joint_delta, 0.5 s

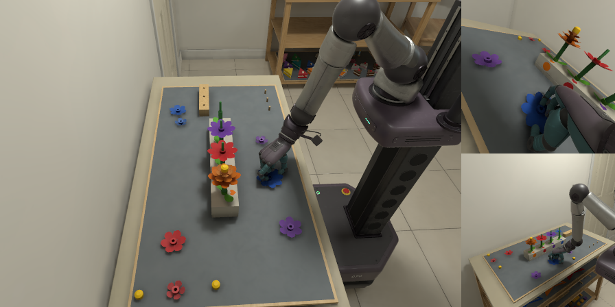R joints -27 56 -19 124 -36 -48 35, 445 149 8, -2 19 -98, 89 45 7, 26, tips 16 18 107, 16 75 107, 6 44 68, -10 40 61, -21 40 55. Torso joints 727. Base. Camera 646 812 819, -6 -69 -72, -100 6 2

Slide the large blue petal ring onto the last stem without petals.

R505431497522458538525485t500503499i500497499m500500499r500500499l500500499 B500500500
